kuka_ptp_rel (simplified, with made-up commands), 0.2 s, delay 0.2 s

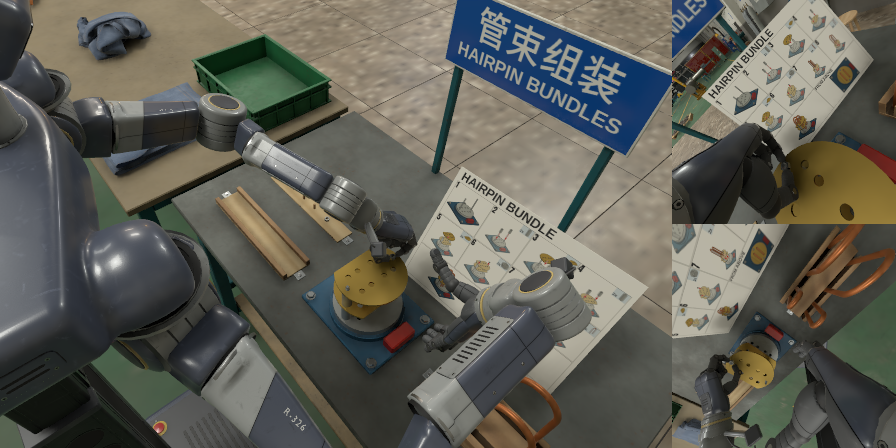R joints 71 73 -73 75 105 -102 99, 454 -311 302, -1 95 -30, -7 -30 -95, 96, tips 15 -36 106, 21 130 107, 4 131 108, -12 130 105, -30 124 85. L joints -8 69 -89 62 38 -62 64, 543 -150 151, 0 0 -100, -95 31 0, 6, tips 20 -31 107, 18 -60 109, 7 -45 63, -10 -42 56, -22 -41 51. Torso joints 735. Base. Camera 71 -527 942, 42 50 -76, 77 -63 1

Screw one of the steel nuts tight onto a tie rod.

R: PTP_REL {A1 -0.02, A2 0.00, A3 0.00, A4 -0.05, A5 0.00, A6 0.00, A7 -0.03}
L: PTP_REL {A1 0.12, A2 0.41, A3 0.37, A4 0.49, A5 0.29, A6 -0.65, A7 -0.23}
L: GRIP(11.2)
L: SET_thumb({thumb_x -1.5, thumb_y 0.0, thumb_z -1.2})
L: SET_middle({middle_x 0.0, middle_y -0.3, middle_z 3.4})
L: SET_ring({ring_x -0.3, ring_y -0.5, ring_z 3.7})
L: SET_little({little_x -0.6, little_y -0.2, little_z 2.9})
